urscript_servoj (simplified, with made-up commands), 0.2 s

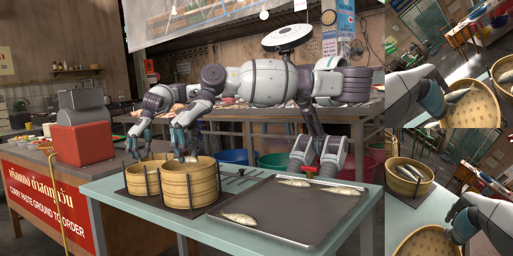R joints 129 64 -94 101 67 -60 44, 831 -366 75, 0 1 -100, 100 -1 0, 19, tips 22 38 153, 30 77 155, 5 77 154. L joints 126 28 -82 77 57 -72 50, 979 86 157, 6 3 -100, -100 1 -6, 16, tips 22 -33 153, 23 -83 155, 9 -56 78. Torso joints 292. Base. Camera 1598 749 379, -69 -71 -15, -70 71 -11
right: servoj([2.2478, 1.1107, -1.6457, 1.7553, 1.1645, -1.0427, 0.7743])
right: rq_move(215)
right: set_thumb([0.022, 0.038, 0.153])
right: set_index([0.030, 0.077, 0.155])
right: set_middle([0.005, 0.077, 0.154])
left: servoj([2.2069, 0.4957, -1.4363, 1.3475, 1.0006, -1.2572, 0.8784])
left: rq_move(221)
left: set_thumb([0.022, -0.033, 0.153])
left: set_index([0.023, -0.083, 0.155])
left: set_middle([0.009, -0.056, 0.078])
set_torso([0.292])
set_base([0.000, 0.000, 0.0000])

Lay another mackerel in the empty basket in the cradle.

right: servoj([2.2476, 1.1104, -1.6458, 1.7544, 1.1649, -1.0423, 0.7739])
right: set_thumb([0.021, 0.038, 0.153])
right: set_middle([0.005, 0.078, 0.154])
left: servoj([2.1943, 0.4923, -1.4401, 1.3493, 0.9812, -1.2585, 0.9040])
left: rq_move(254)
left: set_thumb([0.023, -0.043, 0.151])
left: set_index([0.025, -0.072, 0.153])
left: set_middle([0.009, -0.055, 0.079])
set_base([0.000, 0.000, -0.0002])
